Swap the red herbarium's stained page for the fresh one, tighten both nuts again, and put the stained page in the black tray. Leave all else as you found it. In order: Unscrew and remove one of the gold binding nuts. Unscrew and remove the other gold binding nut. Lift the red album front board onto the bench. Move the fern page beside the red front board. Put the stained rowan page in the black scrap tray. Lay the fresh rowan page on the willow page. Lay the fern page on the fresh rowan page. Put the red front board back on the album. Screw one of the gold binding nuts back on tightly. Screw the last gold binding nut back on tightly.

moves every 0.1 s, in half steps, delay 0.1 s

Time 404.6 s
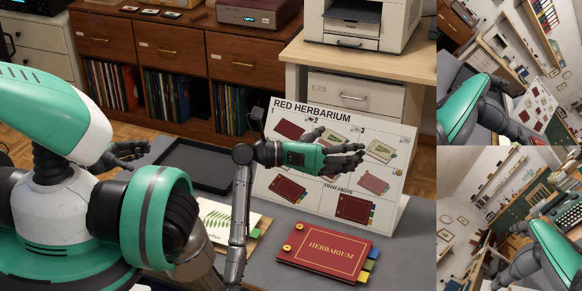C534 R557691526580508559560495420096t515488623i521606624m504606625r487607622l472604602e489753466 L428740592596499474474503404096t515512623i521394624m504394625r487393622l472396602e340752506

hold
R500506500e482510510 L500506500
R500522502e456532526 L500522500e512526496
R500540502e442550536 L500542500498500500500e520548492
R500548502498500500500e444558536 L500550502e518556494
R500544500e452554536 L500544502e512554498
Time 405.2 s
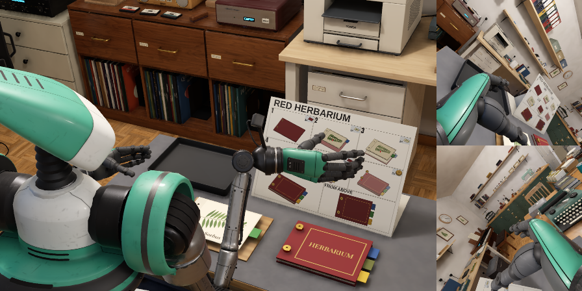C534 R557698526580509559560495420096t515488623i521606624m504606625r487607622l472604602e479762472 L428748592596499474474502404096t515512623i521394624m504394625r487393622l472396602e343760505

R500530498e462544536 L500528500502500500500e506546500
R500512496502500500500e468524530 Le506526500
Re480506516
hold
L500500498
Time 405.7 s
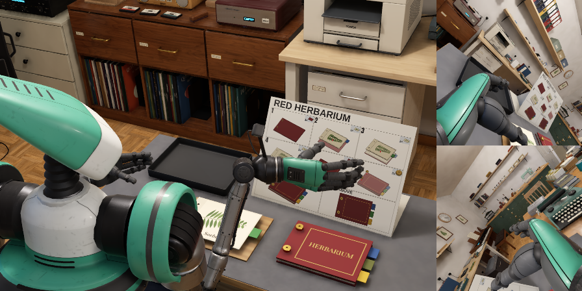C534 R557701526580509559560495420096t515488623i521606624m504606625r487607622l472604602e473767478 L428751593596500474474503404096t515512623i521394624m504394625r487393622l472396602e344766505

hold
hold
L492502500506500504500
L474502500522500518500
L448504500544502538500
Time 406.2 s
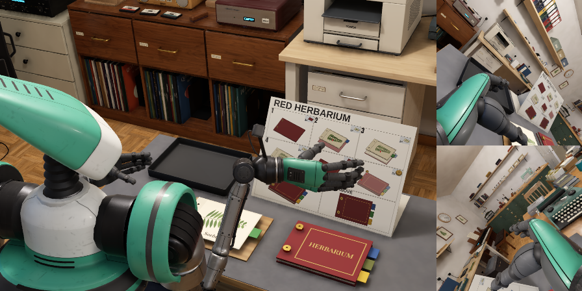C534 R557702526580509559560495420096t515488623i521606624m504606625r487607622l472604602e473767478 L426751593596506474474507404096t515512623i521394624m504394625r487393622l472396602e342766505

L422504502566506558500
L400502504580512574500
L388496504590516584500e410452518
L388488506590522588500e414446516
L396480508580524584500e422442516
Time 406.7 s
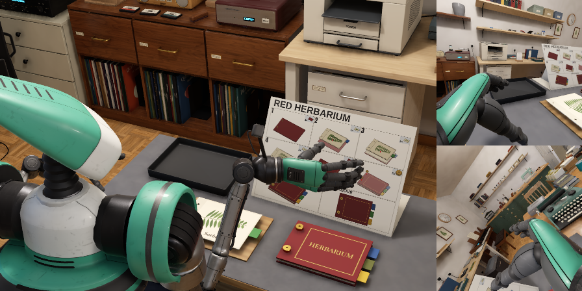C534 R557702526580509559560495420096t515488623i521606624m504606625r487607622l472604602e473767478 L400754595567574495446545429096t515512623i521394624m504394625r487393622l472396602e321755509

L412476508566524572500e434444516
L436480506548520554500e454456510
L466486504526512532500e476474506
L488492502
L498498500502500502500
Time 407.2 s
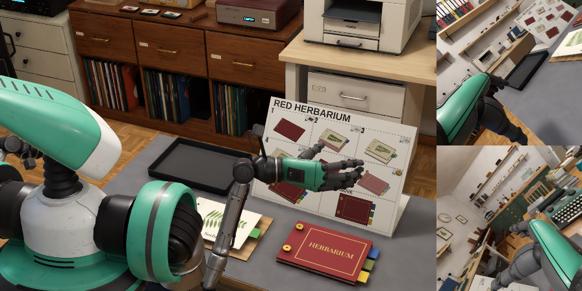C534 R557702526580509559560495420096t515488623i521606624m504606625r487607622l472604602e473767477 L385750597534592519420539455096t515512623i521394624m504394625r487393622l472396602e311746511

hold
hold
R498498500
R498492504502500494500
R496480512502500486500
R490462524500498476500
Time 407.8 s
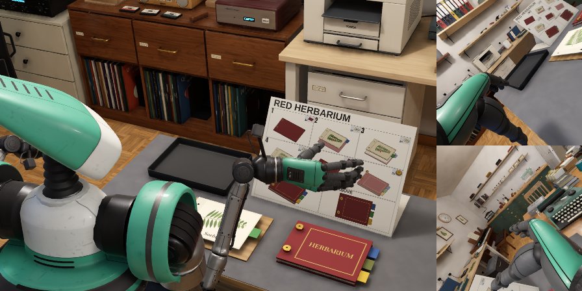C534 R557701527580506559560494420096t515488623i521606624m504606625r487607622l472604602e473767477 L385750597534592520420539454096t515512623i521394624m504394625r487393622l472396602e311746511

R478444540500494464500
R462430558500488450500e528500492
R440424578498482438500e532500488
R412424598496472428500e540496484
R381436621490462422500e550492480
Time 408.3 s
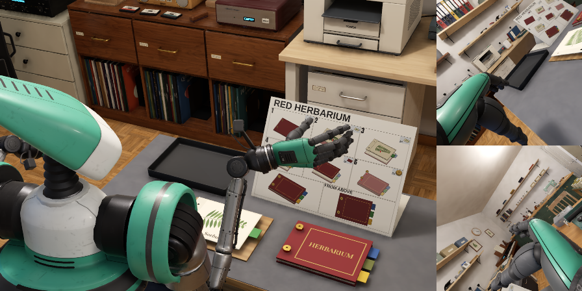C534 R547684542571476567559468426096t515488623i521606624m504606625r487607622l472604602e481767475 L385750597534592520420539454096t515512623i521394624m504394625r487393622l472396602e311746511

R347464641480450416500e556490478
R317506655468440414500e560486476
R299546651460430418500e560484480
R299562625458426430500e554480494
R310558593458426442500e546480510
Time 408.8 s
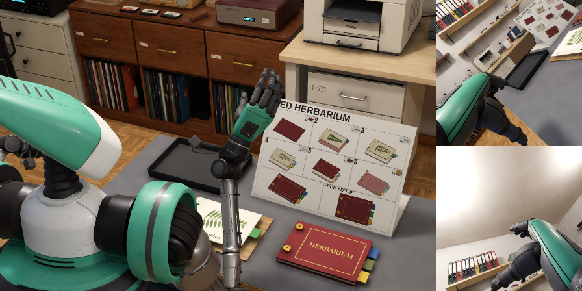C534 R502682579506468595545416469096t515488623i521606624m504606625r487607622l472604602e494763472 L385750597534592520420539454096t515512623i521394624m504394625r487393622l472396602e311746511

R324554565456430452500e542478522
R336564547450436454500e540476530
R340582533446442452500e542472534
R350598519444450448500e542466538
R374612507442462446500e542462540
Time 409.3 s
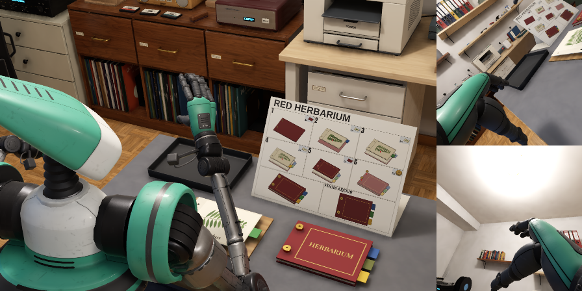C534 R456702594449519584508404526096t515488623i521606624m504606625r487607622l472604602e503758480 L385750597534592520420539454096t515512623i521394624m504394625r487393622l472396602e311746511

R404618496444472446500e540462538
R438618490446482448500e536464534
R468612486450492452500e530466530
R492600484456500456500e528468524
R506586486462504462500e522470520
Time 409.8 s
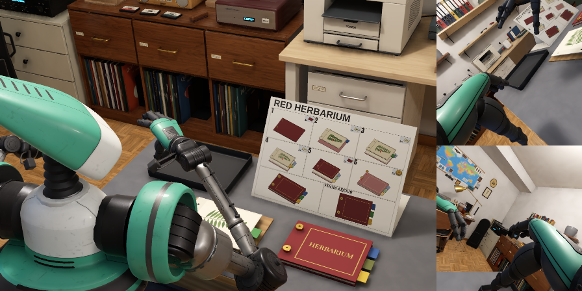C534 R438734591457574553464433565096t515488623i521606624m504606625r487607622l472604602e511749487 L385750597534592520420539454096t515512623i521394624m504394625r487393622l472396602e311746511

R516570488468506468500e518474518
R518552490476506474500e514480514 L500500500
R516538490484506480500e510486510
R512520494490504488500
R506508496494502494500
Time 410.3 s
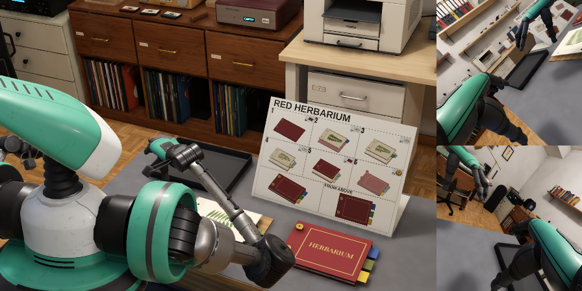C534 R443750588479591535454459579096t515488623i521606624m504606625r487607622l472604602e514745490 L385750597534592520420539454096t515512623i521394624m504394625r487393622l472396602e311746511

hold
hold
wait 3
Lr500504501
Li501500500m501500500r500524499l501512505
Li502500500m502500500r501558481l504543504
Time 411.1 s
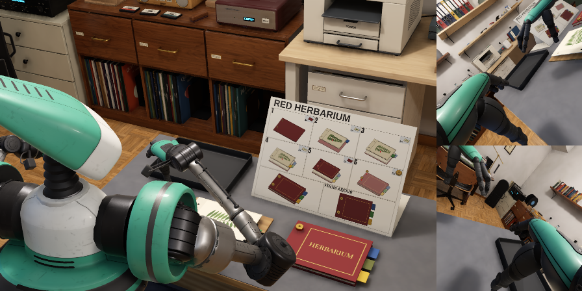C534 R443750587481592534454461580096t515488623i521606624m504606625r487607622l472604602e514745491 L385750597534592520420539454096t515512623i521394624m504394625r487401623l472398604e311746511

R500500500 Li502500500r502559455l507563480
Lr503538450l506550456
Lr502511468l503522458
Ll500502476
Lr500500498l500499494
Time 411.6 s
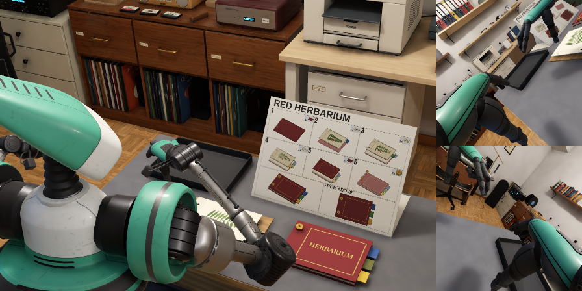C534 R443750587481592534454461580096t515488623i521606624m504606625r487607622l472604602e514745491 L385750597534592520420539454096t515512623i523394624m506394625r490461571l479462564e311746511

Lr500499495l500499496
Ri499500500m500490500r500497501
Ri497500500m500465493r500476499l501488505
Ri495500500m501445471r501442481l504457504
Ri495500500m502451457r502440455l507437481
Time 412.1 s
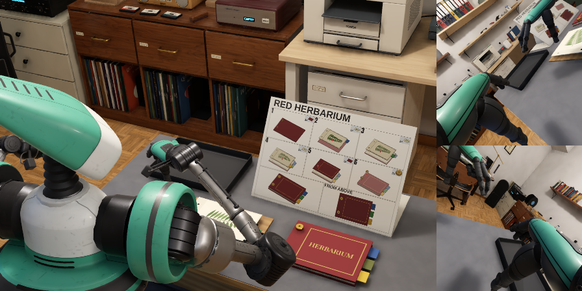C534 R443750587481592534454461580085t515488623i518606624m504570617r487577620l473588608e514745491 L385750597534592520420539454096t515512623i523394624m506394625r490460566l478461560e311746511

Rm502474462r503462450l506450456
Rm501492480r501489465l503478458
Rm501497492r501499486l500499475
Rm500499494l500501494
Rm500500496r500500498l501500498
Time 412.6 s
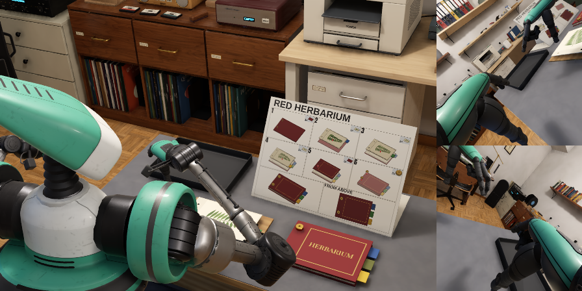C534 R443750587481592534454461580071t515488623i515605624m506543577r490540568l478539562e514745491 L385750597534592520420539454096t515512623i523394624m506394625r490460566l478461560e311746511

Rr500501498l501500498 B500498498
B501493490
B503485478
B504476464
B504467453
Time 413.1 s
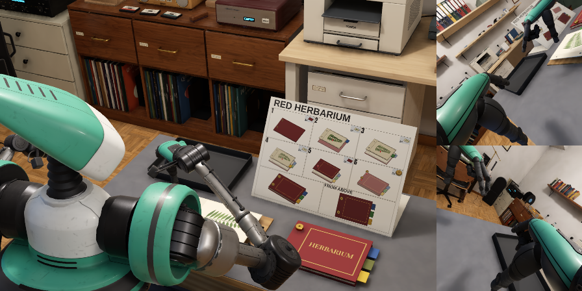C534 R455750585483592535459462583072t515488623i515606624m506543575r490540566l479539560e521745484 L397750598536592518418540459096t515512623i523394624m506394625r490460566l478461560e319746516

B505460442
B505454434
B505449426
B506445422
B506444419
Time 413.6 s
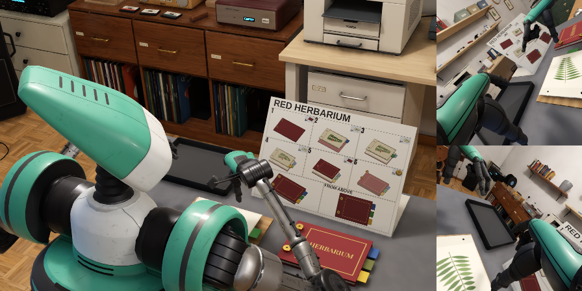C534 R506750565492592538480461590072t515488623i515606624m506543575r490540566l479539560e546745452 L453750592538592509410539480096t515512623i523394624m506394625r490460566l478461560e358746531

B506444419
B505445421
L496498498500500500500 B506448425
B505453431
B505459440
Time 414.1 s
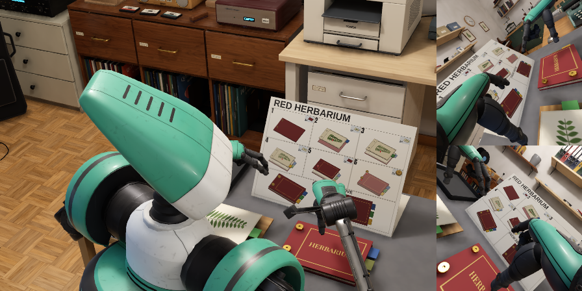C534 R557750529502592539505461592072t515488623i515606624m506543575r490540566l479539560e564745410 L513750569539592498408539505096t515512623i523394624m506394625r490460566l478461560e404746537

B504465450
B504473462
B503482474
B502492487
hold
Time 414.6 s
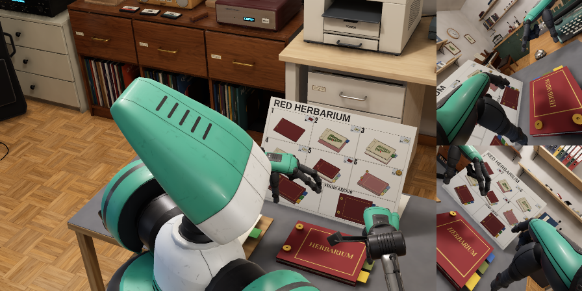C534 R576750508506592539516461591072t515488623i515606624m506543575r490540566l479539560e568745389 L537750554538592493409539516096t515512623i523394624m506394625r490460566l478461560e425746535

hold
hold
hold
hold
hold
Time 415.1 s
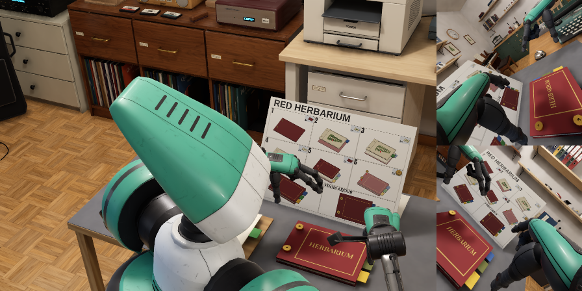C534 R575750509507592538516461591072t515488623i515606624m506543575r490540566l479539560e568745389 L537750554538592493409539516096t515512623i523394624m506394625r490460566l478461560e425746535

hold
hold
hold
hold
hold
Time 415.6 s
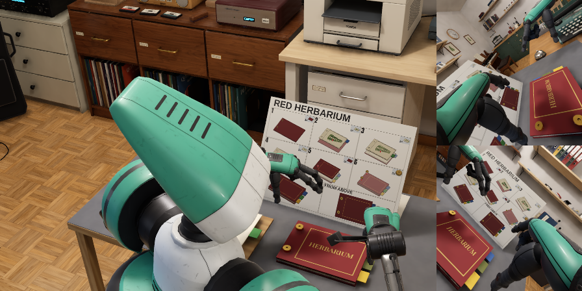C534 R575750509507592538516461591072t515488623i515606624m506543575r490540566l479539560e568745390 L537750554538592493409539516096t515512623i523394624m506394625r490460566l478461560e425746535

hold
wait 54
R496504504500498500500t500502501i500494502 L498504494504516502500t500498500i500505501m500502500
R494508508500494500500t500507502i500487502 L496510488508532502500t500493501i500510501m500507500
R492514512500490500500t500512501i500484498 L494516484510550504500t500489501i501514501m500512500
R490518516498488500500t500513501i500488496 L492520480512562506500t500486501i501512500m500512500
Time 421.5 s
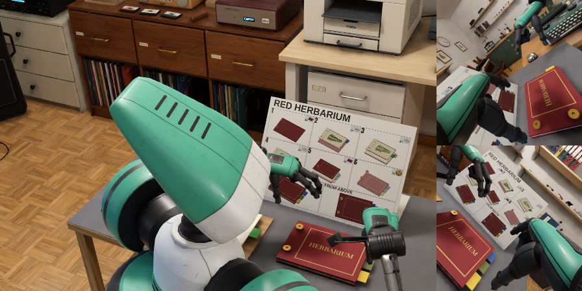C534 R574752511505592538513461591059t515494625i515592625m506543575r490540566l479539560e568745390 L536752552535593490414537536088t515506624i523405626m506401625r490460566l478461560e427745538

R486522520498486500500i500491489 L490522476516570506500t500488500i500511500m500512500
R484524522498486500500i501490485 L490522474516572506500t500489500i500511500m500512500
R482528524498484500500t500502497i500496493 L492522474516572506500t500488500i500512500m500512500
R480532526498480500500t500506492i500497493 L492522474516572508500t500487500i500512500m500512500
R480532528498480502500t500511484 L492522474516572508500t500489500i500511500m500512500
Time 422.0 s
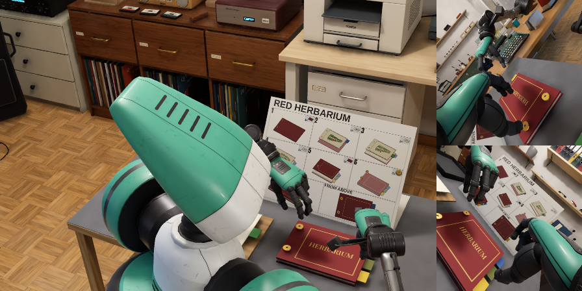C534 R570759517500593537499463593041t515506623i515580611m506543575r490540566l479539560e568745395 L533758545522596485452524584050t515486624i524423626m506420625r490460566l478461560e440741546

R480532528498480502500t501512490i500497499 L492522474516572506500t500490500i500506500m500510500
R480532528498480500500t501512501i502489496m500500497r500500498l500500498 L492522472516572506500t500498500i500503500m500505500e556476522
R480530528500480500500t499497501i500500499m500501500r499500500l500500499 L490522470516572508500t500497500i500501500m500503500e548460530
R480530526498482500500t499500495i500500498r500500501 L490522472516572508500i500503499e544452530
R484528524498484500500t500497491i499506501m500500501l500500501 L490524472516572506500t501489497i499506498m500506498r500500498l501500498e546454524
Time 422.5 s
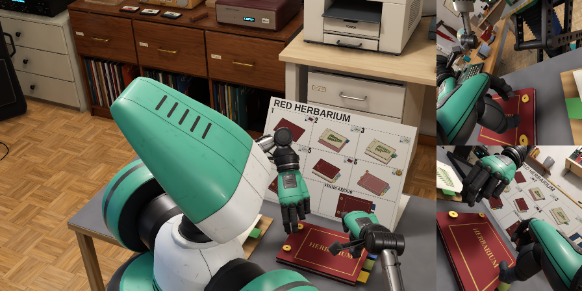C534 R564767524493594534483465592029t516516613i516575607m506544574r490540565l479539559e568745403 L530764539508599489513510599033t515478624i524430625m506430625r490460566l478461560e454734552

R486522522500486500500 L490522472516572506500t500498500i500501500m500501500r500501500l501500500e546456520
R486518518500488500500 L490522472514568506500i500498500r500500501e544458516
R490516512500490500500t500500499 L492518476512556506500i500496501r500500501l500500501e538462512
R492510510500492500500 L494514482510542504500e528468510
R496506506 L494508490506524502500e516480506
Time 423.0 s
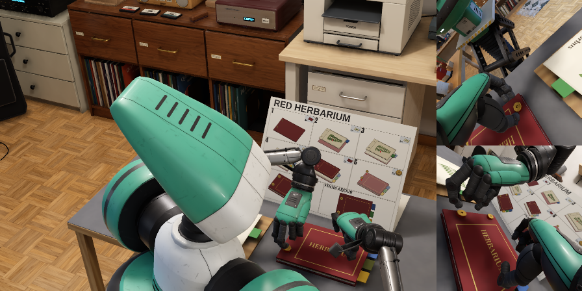C534 R561772528489594533474465590030t516516607i516578608m506544574r490540566l479539560e567745409 L528769533501600499562500578030t515476624i523430625m506431625r490460566l479461560e464723555

hold
R500498500500500500500
hold
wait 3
R500498498 L502498498
hold
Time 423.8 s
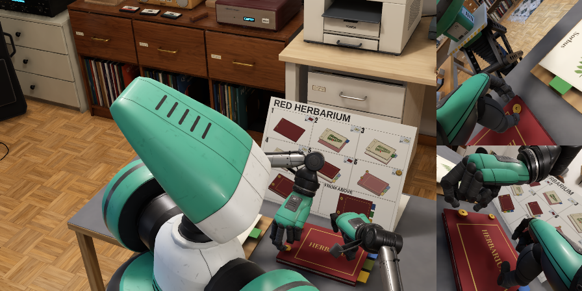C534 R561772528489594533473466590030t516516607i516578608m506544574r490540566l479539560e567745409 L527770532500600500565500576030t515476624i523430625m506431625r490460566l479461560e465722556

hold
R500500500
hold
R500504500 L500506500
R500514500 L500514500
R498524500 L500522498e502496502
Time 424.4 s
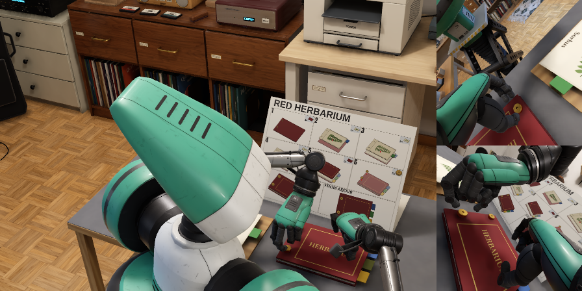C534 R561773528489594533473466590030t516516607i516578608m506544574r490540566l479539560e567745409 L528770532500600500565500576030t515476624i523430625m506431625r490460566l479461560e465723555

R498526500 L500524500e502492502
R498526498 L500522502e502494502
R498526498 L500518500
R498522500498498500500 L500510498
R500512500
